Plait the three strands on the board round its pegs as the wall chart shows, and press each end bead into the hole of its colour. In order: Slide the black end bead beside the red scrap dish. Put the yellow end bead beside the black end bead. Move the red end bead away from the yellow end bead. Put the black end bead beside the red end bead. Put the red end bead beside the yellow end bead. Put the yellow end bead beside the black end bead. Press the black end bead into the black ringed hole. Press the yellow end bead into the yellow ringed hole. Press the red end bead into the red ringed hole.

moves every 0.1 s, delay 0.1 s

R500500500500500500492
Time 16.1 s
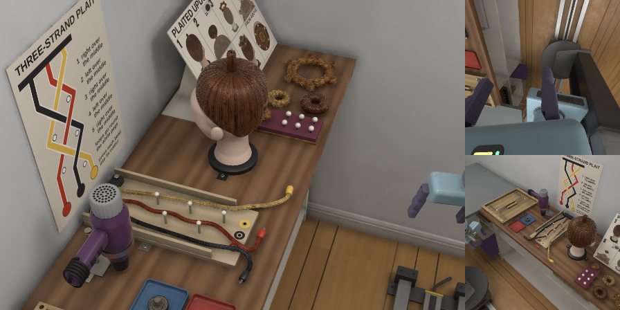C544 R588698416486598516599515495072e568600348

R495501500501496498500
R487502501502489495472
R475504501504478490500
R462506502508467486477
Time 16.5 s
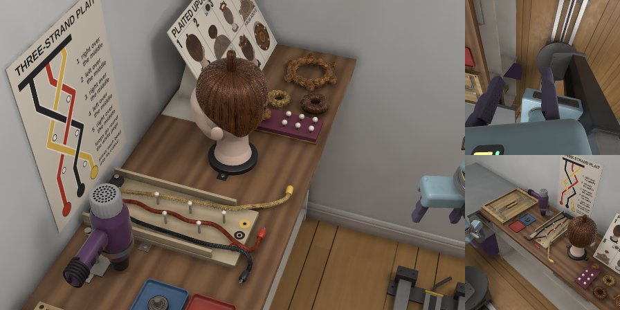C544 R584698416490598517599509508047e567600347

R452508502510460485500
R449509502510457486491
R447512502509456488500
R447515502508457490500
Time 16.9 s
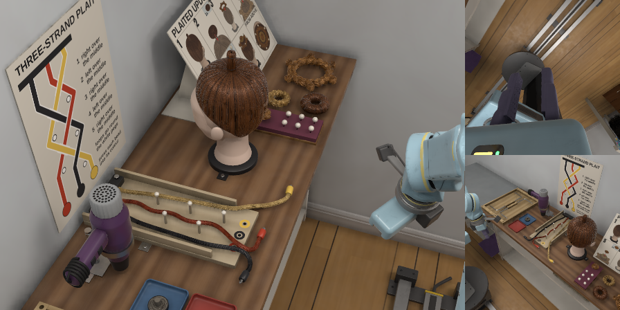C544 R563702418499596528576483563028e561599343

R449517501506459491500
R448519500504459491500
R450521500502461491500
R451524500500463490500
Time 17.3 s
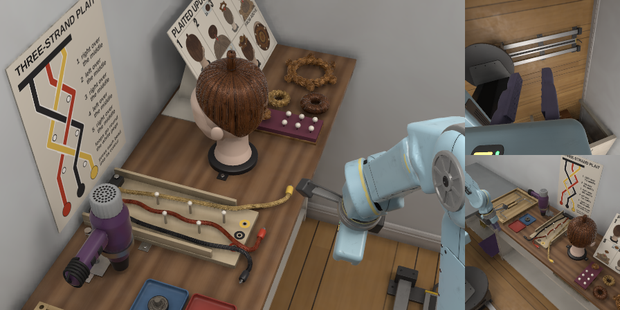C544 R540710418493594533521469593028e556601348

R451527499499464488500e475513528
R453527498498466487500e468516526
R457527498498468484500e458518521
R458528498499469481500
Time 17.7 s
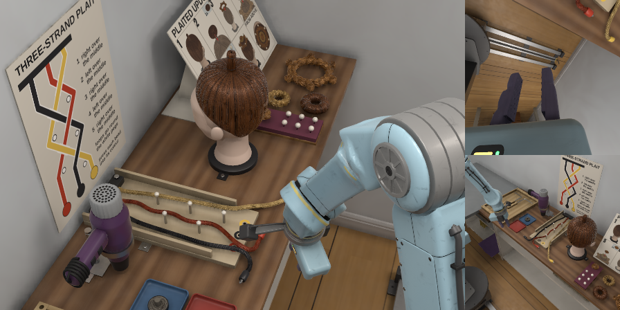C544 R519722418496596527464473589028e545606360

R461527499500471480500
R463527499501472479500
R466524498503474480500
R475518498504480484500
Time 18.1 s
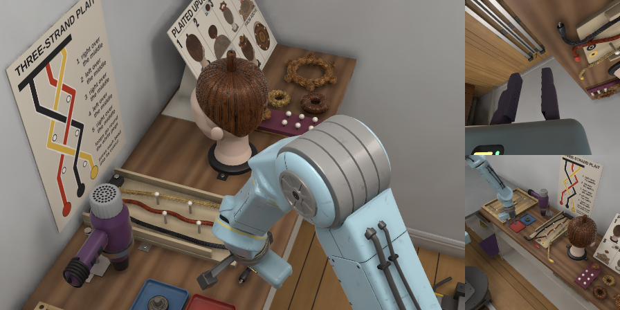C544 R502734418513595529423492563028e521617365

R485511499503488490500
R494505500502494496500
hold
hold
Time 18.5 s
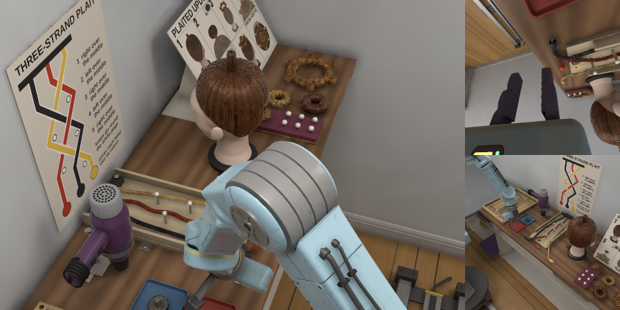C544 R496738418520591535413500549028e508623362

hold
R500505505
R500511511500499500500
R499518519500498500500
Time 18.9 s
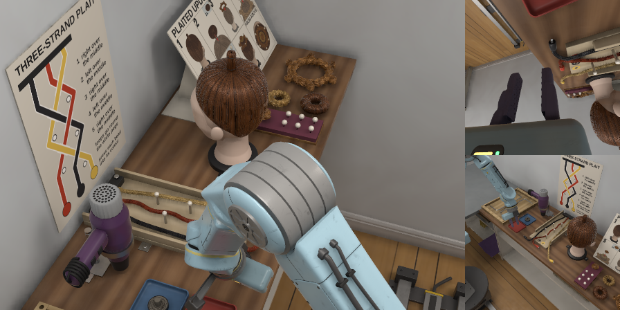C544 R496740419520591535413500549028e507624362

R499524525500498500500
R499527528500498500500
R500528527500498500500
R501528519500498500500
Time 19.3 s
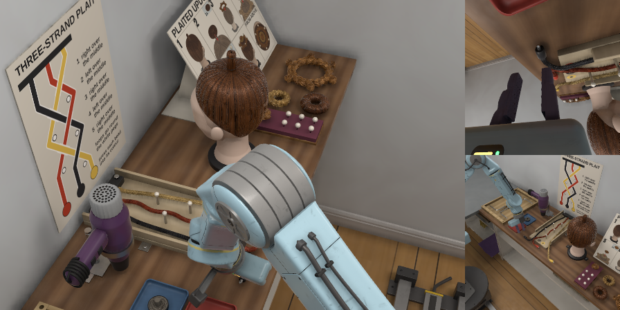C544 R496750430519591536412500547028e504633371

R501526511
R501520505
R501513503
R501507501e500505504
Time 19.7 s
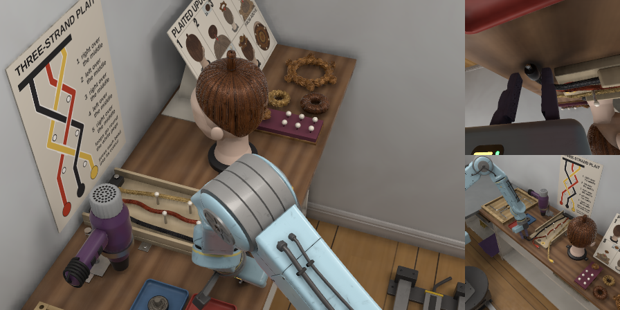C544 R497761435519592536411500545028e500643378

R500502500500500500481
R502500499
R504500498
hold
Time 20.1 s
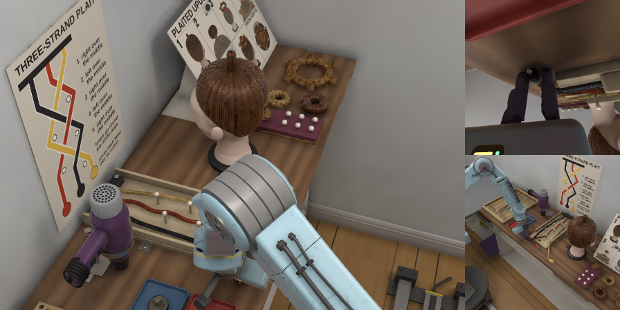C544 R497762435519591536411500545015e500644379

hold
hold
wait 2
R495498495500499500500
R491495489
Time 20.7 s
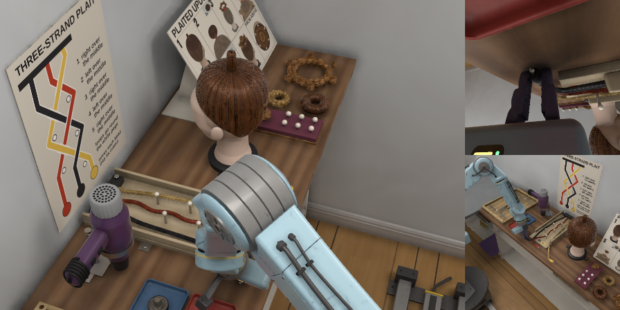C544 R498762435519591536411500545015e500644379

R487493485500498500500
R484492484500498500500
R481495486500497500500
R480499491500496500500
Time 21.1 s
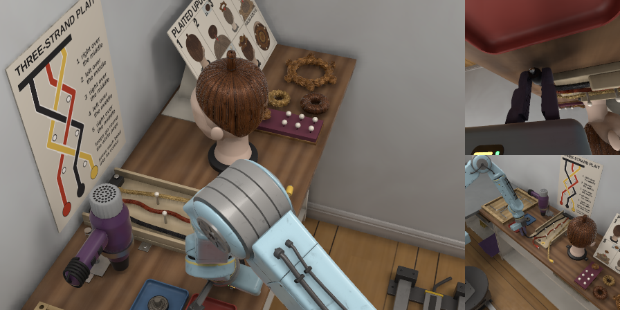C544 R492759429518591536410500543015e497641373

R486505496
R495509499
R499507500
R500502500500500500510
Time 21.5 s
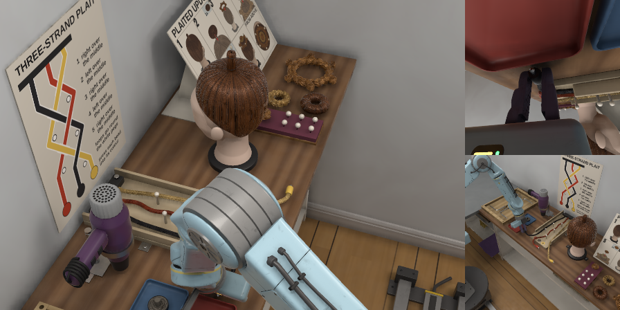C544 R486761426516592537408500540015e494643371

R499500500500500500506
R498500501
hold
hold
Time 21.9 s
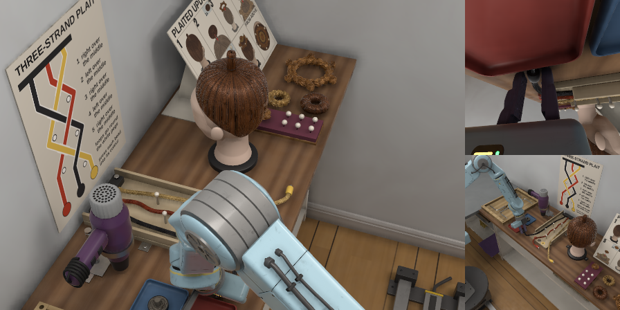C544 R486761427516591537408500540021e494644371

hold
hold
hold
R499492499
R500484499500497501503
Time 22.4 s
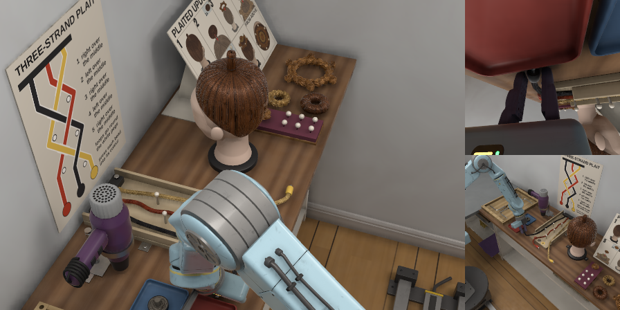C544 R486761427516592537408500540021e494644371

R505479506500485501500
R510480516499473502504
R514483521499467502500
R515487523499465501500
